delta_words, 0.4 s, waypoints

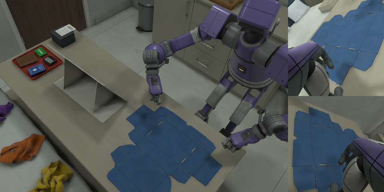R 89 1009 814, 0 100 0, 18 0 -98, 28, tips 16 17 107, 16 77 108, 6 43 74, -10 40 66. L 428 1015 549, 0 100 0, 98 0 17, 28, tips 16 -17 107, 16 -77 108, 6 -43 74, -10 -40 66. Base. Camera 1121, 2 77 64, 100 -3 0

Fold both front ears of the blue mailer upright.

R right 9 down 8 away 2 ccw 10 close 6t500502500i500496499m501500500r500500499 L left 37 down 1 away 15 cw 17 close 5t500498500i500504499m500499500r500499500 B500500500
